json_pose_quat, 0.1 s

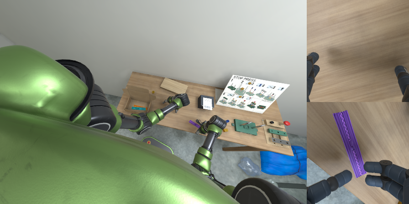R 443 -236 40, 34 -3 -94, 89 -31 34, 18, tips 0 -17 129, 12 17 130, -12 18 130. L 491 73 47, 0 2 -100, 12 99 2, 126, tips 0 73 146, 12 -73 146, -12 -74 146. Base. Camera 87 29 919, 38 21 -90, 48 -88 0
{"right": {"position": [0.443, -0.236, 0.040], "rotation": [0.116, 0.798, 0.577, 0.132], "gripper": 0.018, "thumb": [0.000, -0.017, 0.129], "index": [0.012, 0.017, 0.130], "middle": [-0.012, 0.018, 0.130]}, "left": {"position": [0.491, 0.073, 0.047], "rotation": [0.001, -0.061, -0.998, -0.009], "gripper": 0.126, "thumb": [0.000, 0.073, 0.146], "index": [0.012, -0.073, 0.146], "middle": [-0.012, -0.074, 0.146]}, "base": [0.000, 0.000, 0.000]}

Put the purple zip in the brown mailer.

{"right": {"position": [0.446, -0.226, 0.036], "rotation": [0.146, 0.672, 0.716, 0.117], "gripper": 0.009, "thumb": [0.000, -0.010, 0.126], "index": [0.012, 0.012, 0.128], "middle": [-0.012, 0.012, 0.128]}, "left": {"position": [0.491, 0.073, 0.046], "thumb": [0.000, 0.075, 0.145], "index": [0.012, -0.074, 0.146], "middle": [-0.012, -0.074, 0.147]}}
